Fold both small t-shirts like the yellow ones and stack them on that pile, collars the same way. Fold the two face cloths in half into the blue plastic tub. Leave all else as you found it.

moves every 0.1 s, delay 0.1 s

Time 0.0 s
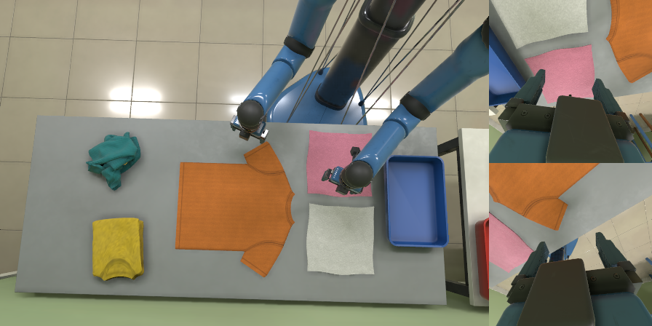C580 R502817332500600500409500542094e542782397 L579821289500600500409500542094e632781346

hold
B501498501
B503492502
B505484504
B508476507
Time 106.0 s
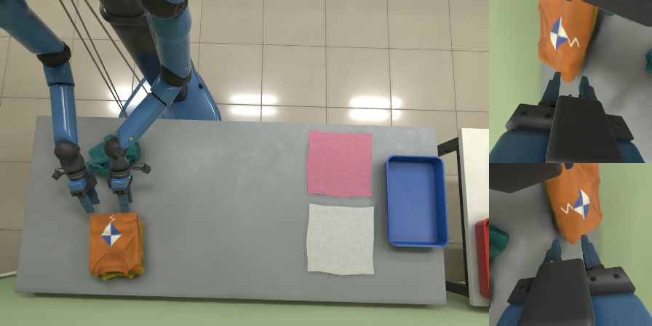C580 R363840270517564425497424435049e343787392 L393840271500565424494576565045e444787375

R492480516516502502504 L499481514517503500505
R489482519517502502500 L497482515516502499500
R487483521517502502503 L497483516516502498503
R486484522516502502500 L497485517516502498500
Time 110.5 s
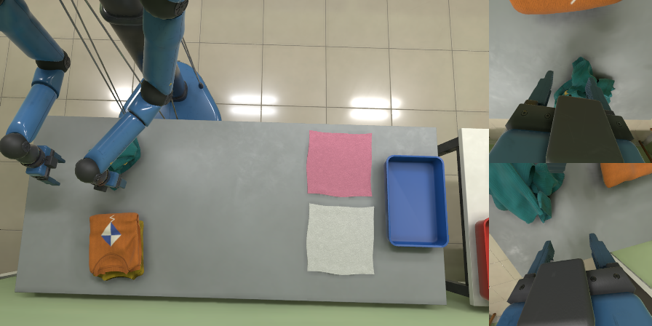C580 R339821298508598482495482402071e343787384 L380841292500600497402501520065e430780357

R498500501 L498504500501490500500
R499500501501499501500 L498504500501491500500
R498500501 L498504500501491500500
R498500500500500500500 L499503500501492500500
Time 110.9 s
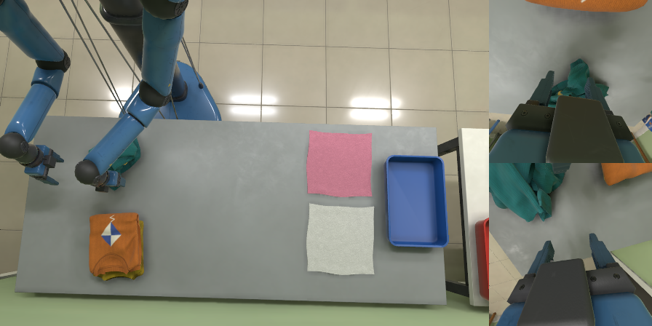C580 R338821298508598482496482402071e343787384 L379843292500600499400500504062e429780356

L499503500501494500500
hold
R500499501
hold
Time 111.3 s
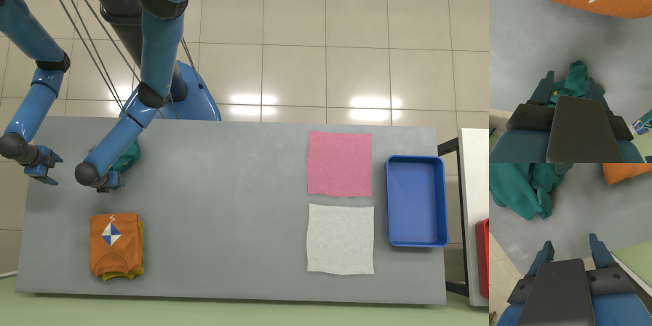C580 R337821298508598482496482402071e343787384 L379845292500600500400500495062e428779355

hold
R500500500 L497507500500498500500
L494515499500495500500
L492520498500495500500
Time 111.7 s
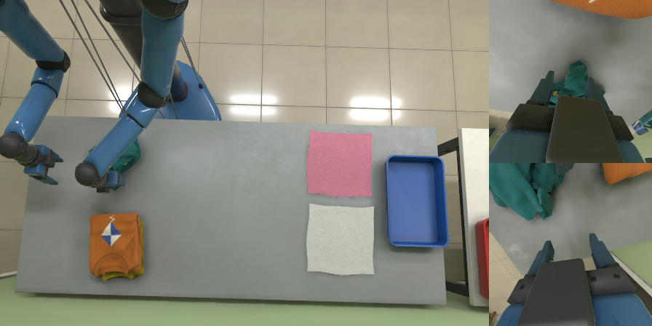C580 R337821298508598482496482402071e343787384 L378846292500600500400500494062e428779354

L492523497500495500500
L495525498
L497524500500499501500
L499520501
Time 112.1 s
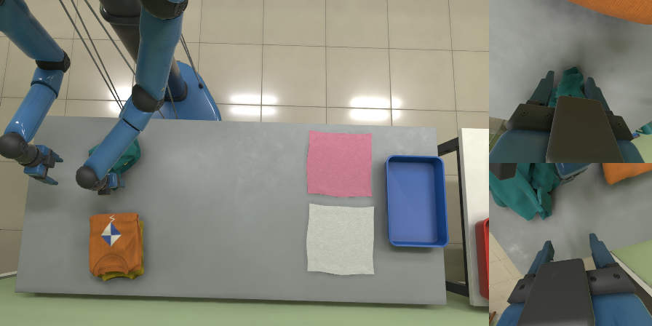C580 R337821298508598482496482402071e343787384 L375856291501600500401501487062e424776350

L499515500
L500508500
hold
hold
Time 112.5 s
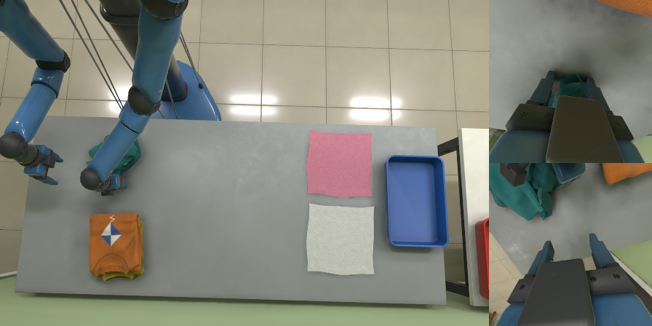C580 R337821298508598482496482402071e343787384 L375863291500600500401500487062e422775348

hold
L500500500
hold
L500501500
hold
L500500500500500500490
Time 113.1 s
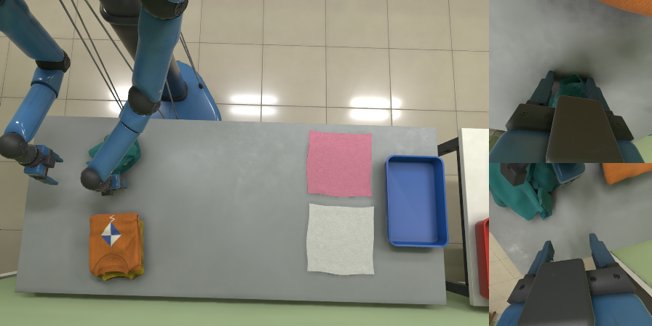C580 R337821298508598482496482402071e343787384 L375863291500600500401500487062e422775348

hold
hold
hold
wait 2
L500501500500500500489
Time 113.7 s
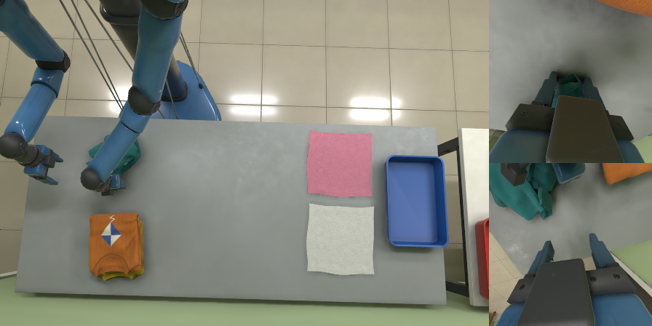C580 R337821298508598482496482402071e343787384 L375863291500600500401500487052e422775348

hold
hold
hold
L500501501500500499490
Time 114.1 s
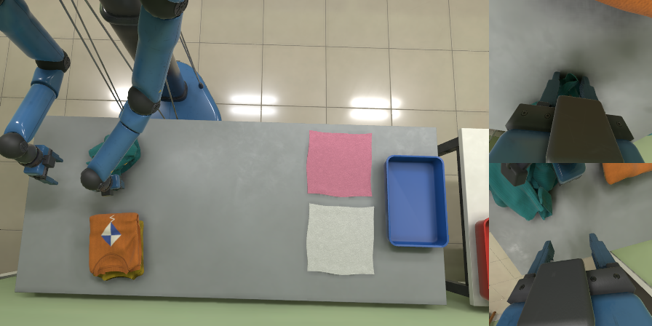C580 R337821298508598482496482402071e343787384 L375863291499600500401499487041e422774348

hold
hold
hold
L501501500500500500490
hold
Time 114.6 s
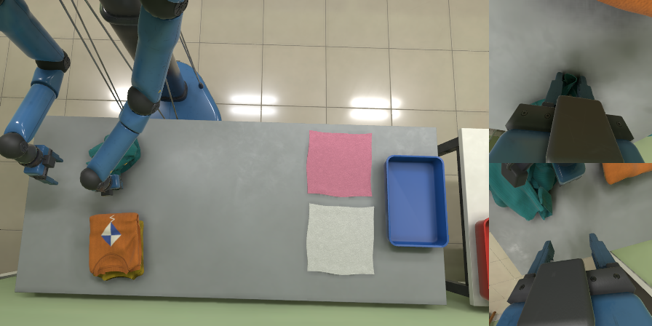C580 R337821298508598482496482402071e343787384 L375863291500600500401500487031e422774348

L501501501500500500497
hold
L500501500500500500492
L500502500
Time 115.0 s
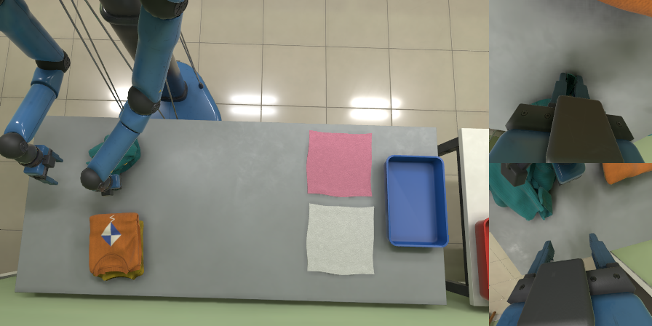C580 R337821298508598482496482402071e343787384 L375863291500600500401500487019e422774348

hold
L501501500
L501501500500500500494
L500501500500500500494
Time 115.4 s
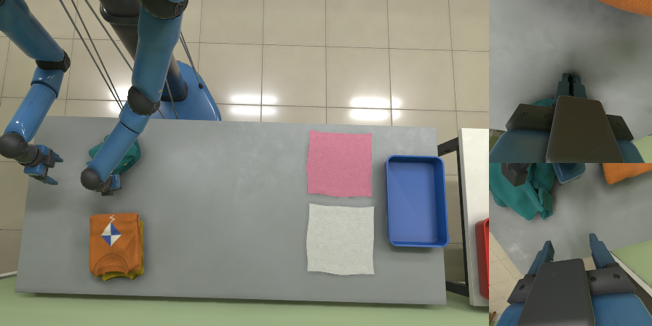C580 R337821298508598482496482402071e343787384 L375863291500600500401500487006e422774348

hold
hold
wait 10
L501496501
L501490502
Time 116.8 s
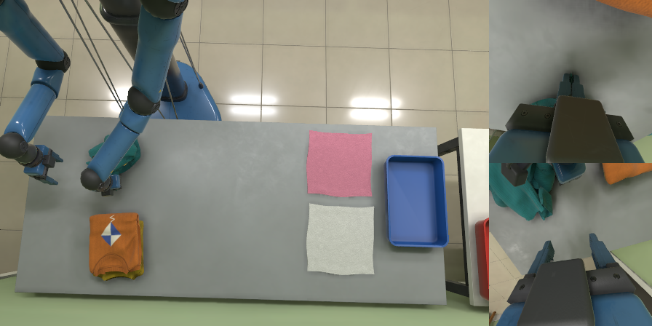C580 R337821298508598482496482402071e343787384 L375863291500600501401500487006e422774348

L501487502499500499500
L501485502
L501484502
L502482502
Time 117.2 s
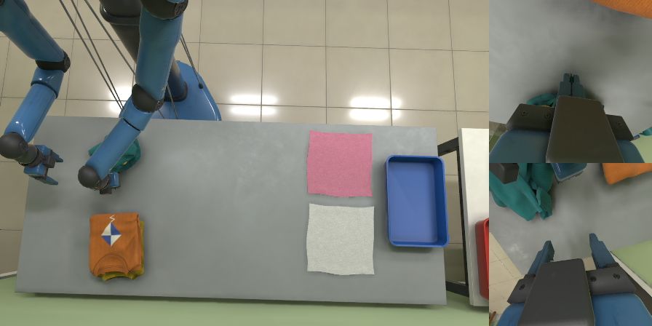C580 R337821298508598482496482402071e343787384 L376857292500600500401500487006e424777351

L503481502500501500500
L503480502
L503478503
L503477503
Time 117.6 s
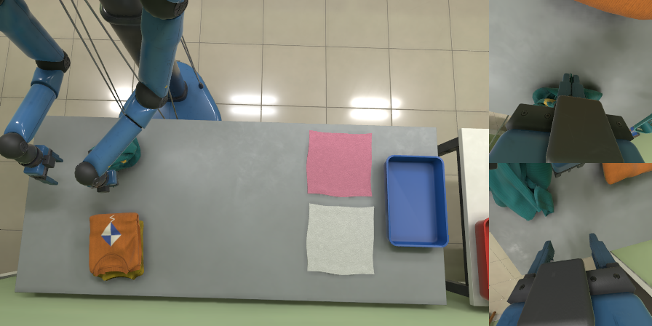C580 R337821298508598482496482402071e343787384 L377848293500600499401500488006e427778354

L503475503500501500500
L505474503499502500500
L506473503497502500500
L506472503496501501500
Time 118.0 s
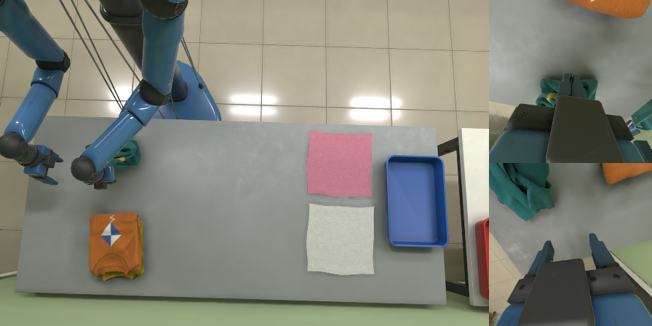C580 R337821298508598482496482402071e343787384 L379837294500600498401499489006e429780357

L507470505495501501500
L509469504493502501500
L510469504492502501500
L510468503492502501500
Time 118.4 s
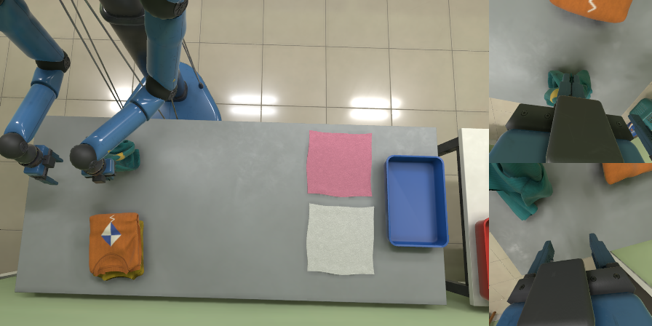C580 R337821298508598482496482402071e343787384 L382824296498599488400497492006e433783362

L511467502492502500500
L512468502492502500500
L513468500492502500500
L515468499492502499500
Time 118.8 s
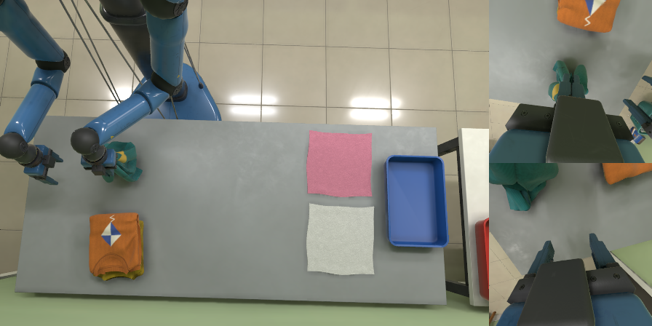C580 R337821298508598482496482402071e343787384 L387809297496597476400495496006e436784367

L517467497491502499500
L519467496490502499500
L520468496490502498500
L521468495490502498500
